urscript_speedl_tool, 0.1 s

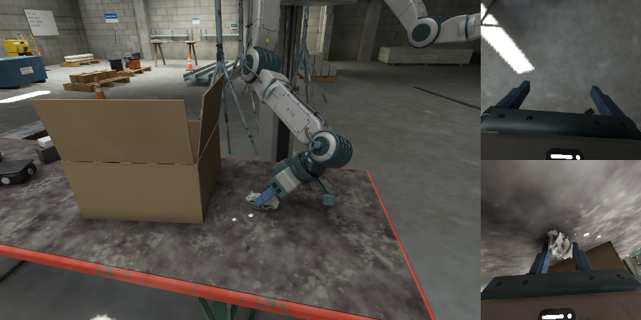R 55 383 522, -62 75 23, -54 -20 -82, 38. L 845 148 685, 0 100 0, 84 0 54, 110. Camera 406, -1 46 89, 100 1 0

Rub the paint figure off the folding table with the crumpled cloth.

speedl(in_tool([-0.004, 0.100, 0.032, 0.00, 0.00, 0.00]), a=5) # right
rq_move(179) # right
speedl(in_tool([-0.004, -0.007, 0.001, 0.00, 0.00, 0.00]), a=5) # left
rq_move(0) # left
